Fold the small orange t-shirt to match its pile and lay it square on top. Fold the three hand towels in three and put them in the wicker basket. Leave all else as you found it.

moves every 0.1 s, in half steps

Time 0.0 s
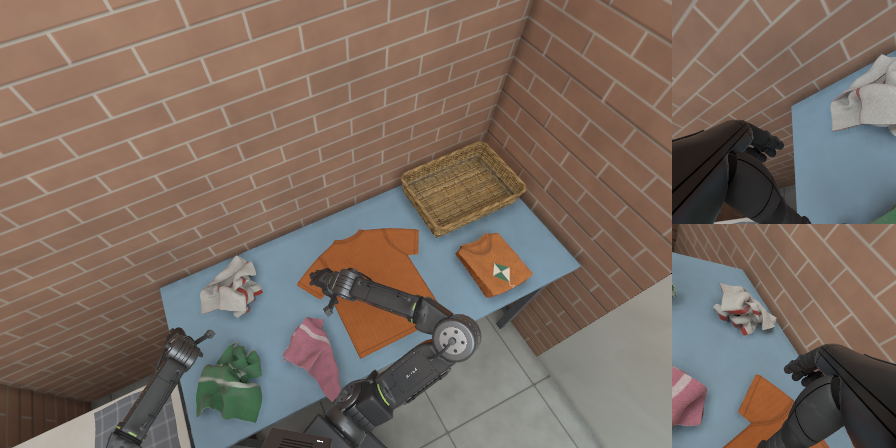C558 R467777362500600500425500566081t513490603i518589604m503590605r489590602l476588586e549721309 L367783326500600500575500434081t513510603i518411604m503410605r489410602l476412586e365729237

R501500497 L501500497
R501498497 L501498497
R501488497e498488501 L501488497e500486500
R500476496e498474501 L500476496e500472500
R500460496e498458501 L498460496e500458500
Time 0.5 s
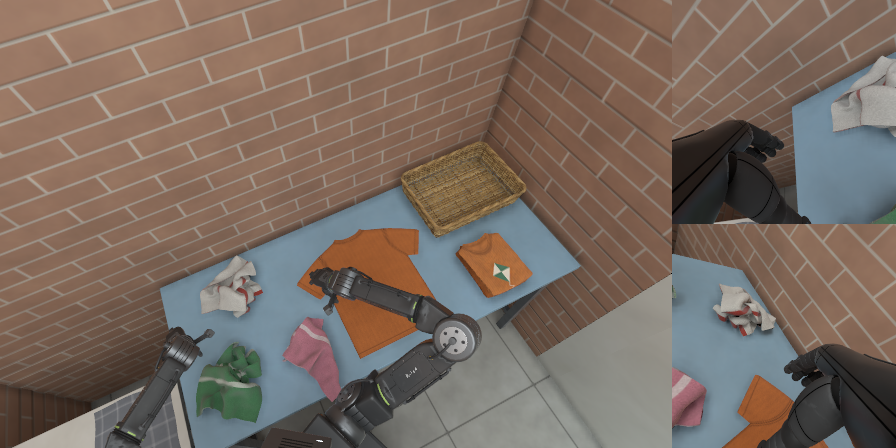C558 R468775362500600500425500566081t513490603i518589604m503590605r489590602l476588586e549719308 L367781326500600500575500434081t513510603i518411604m503410605r489410602l476412586e365728237

R500448496e500452500 L498448496e502450499
R501438497e500450500 L501438497e502446499
R501440497e501450502 L501442497e503446501
R499446498e501448502 L501446497e501446502
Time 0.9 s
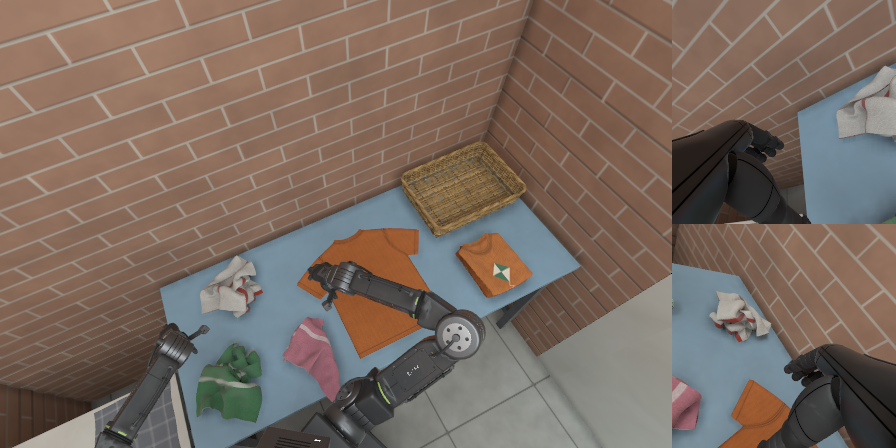C558 R468766362500600500425500566081t513490603i518589604m503590605r489590602l476588586e549711308 L367771326500600500575500434081t513510603i518411604m503410605r489410602l476412586e365719236

R499450498e499446503 L501450497e501446502
R499450498e499446503 L501450497e501446502
R500448496e500446500 L500448496e500444500
R500446496e500446500 L500448496e500444500
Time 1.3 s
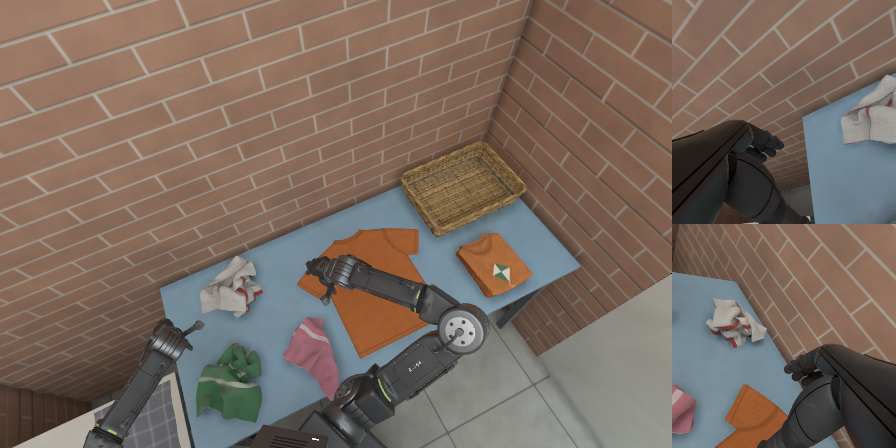C558 R467757362500600500425500566081t513490603i518589604m503590605r489590602l476588586e549702308 L367762326500600500575500434081t513510603i518411604m503410605r489410602l476412586e365710237

R500444496e500446500 L500444496e502444499
R501448497e498448501 L501448497e501446502
R501448497e500448500 L501448497e501446502
R501450497e501448502 L501450497e501446502
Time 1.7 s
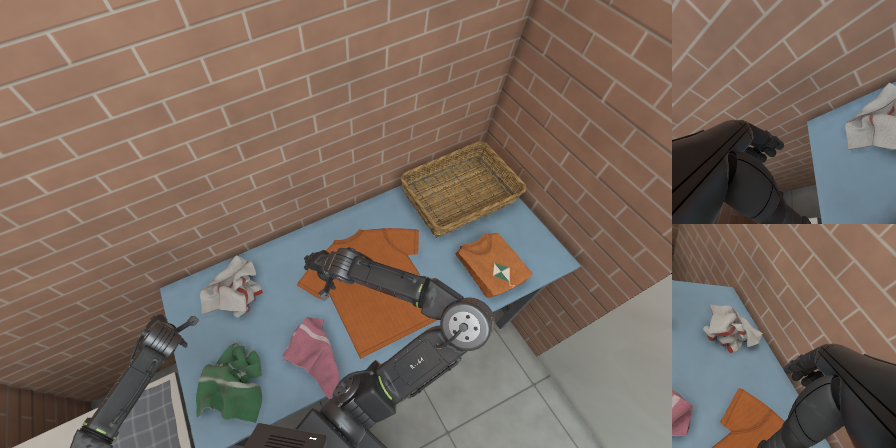C558 R467747362500600500425500566081t513490603i518589604m503590605r489590602l476588586e549693308 L367753326500600500575500434081t513510603i518411604m503410605r489410602l476412586e365701237

R501448497e499446503 L501448497e500446500
R500446496e499446503 L500446496e500444500
R500450496e498444501 L500450496e500446500
R500460496e497446504 L498460496e501448502
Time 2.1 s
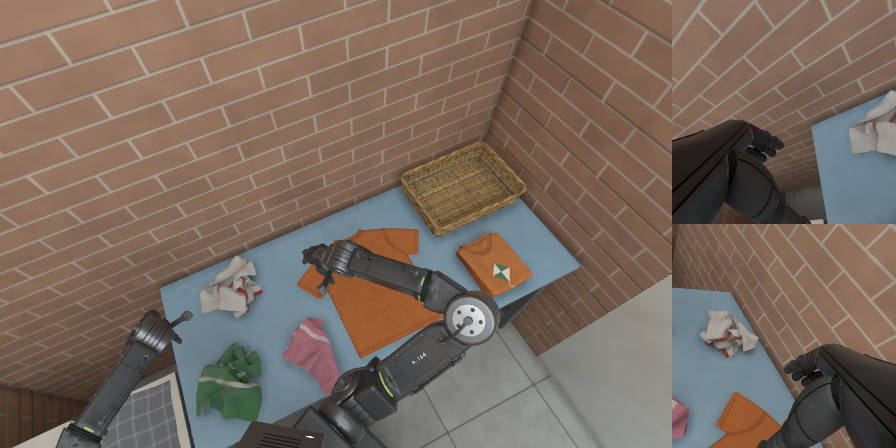C558 R467738362500600500425500566081t513490603i518589604m503590605r489590602l476588586e549683308 L367743326500600500575500434081t513510603i518411604m503410605r489410602l476412586e365691236

R501474497e497460504 L499474498e501464502
hold
hold
hold
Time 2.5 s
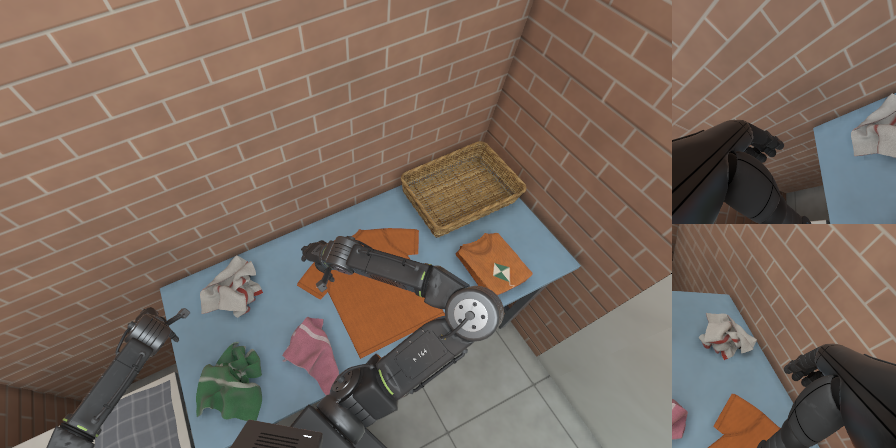C558 R468735362500600500425500566081t513490603i518589604m503590605r489590602l476588586e549678309 L367740326500600500575500434081t513510603i518411604m503410605r489410602l476412586e365687237

hold
B500499499
B500494497
B499487493
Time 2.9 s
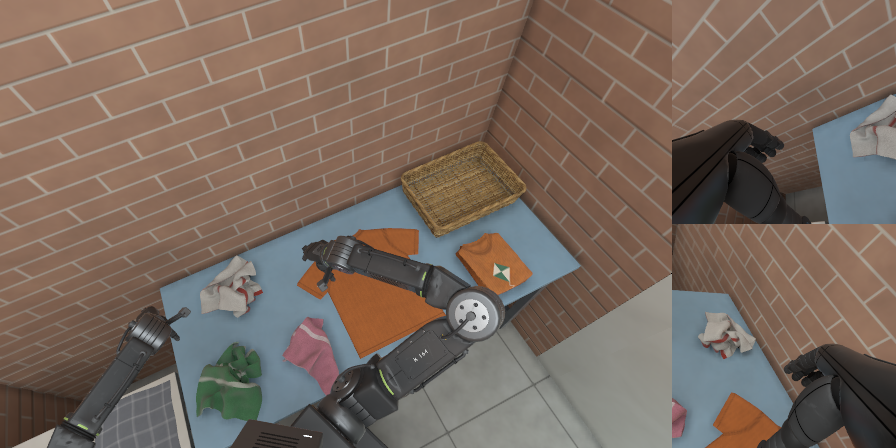C558 R469735362500600500425500567081t513490603i518589604m503590605r489590602l476588586e550678309 L368740327500600500575500433081t513510603i518411604m503410605r489410602l476412586e365687238

B498479488
B497472484
B496465480
L506500499 B495458476
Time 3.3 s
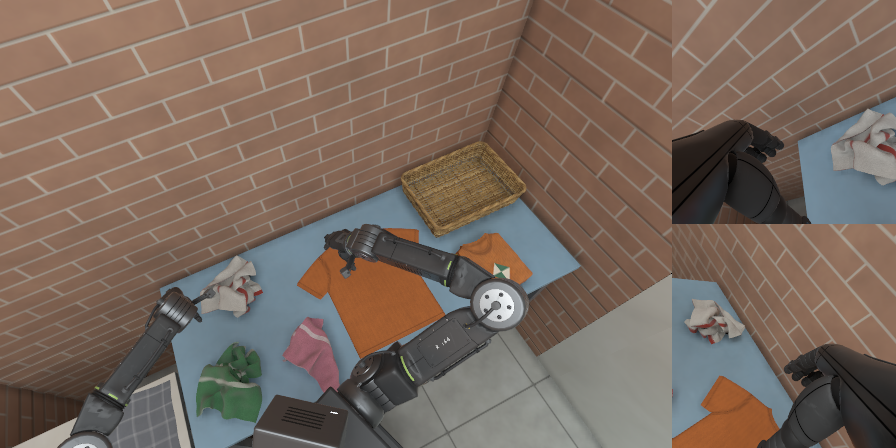C558 R486735371500600500429500570081t513490603i518589604m503590605r489590602l476588586e561678313 L383740341500600500571500430081t513510603i518411604m503410605r489410602l476412586e374687250

B495453473
B494448470
B494444468
B493441466
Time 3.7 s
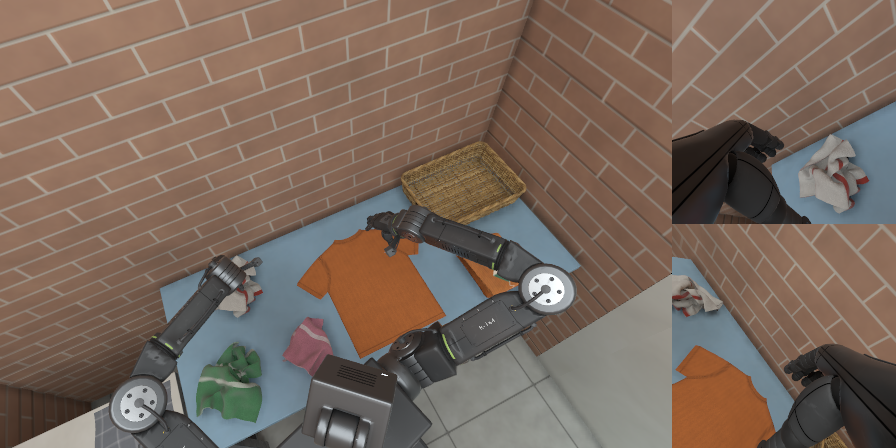C558 R516735384500600500436500576081t513490603i518589604m503590605r489590602l476588586e585678319 L411740364500600500564500424081t513510603i518411604m503410605r489410602l476412586e393687273

B493439465
B492438465
B493438465
B493439465
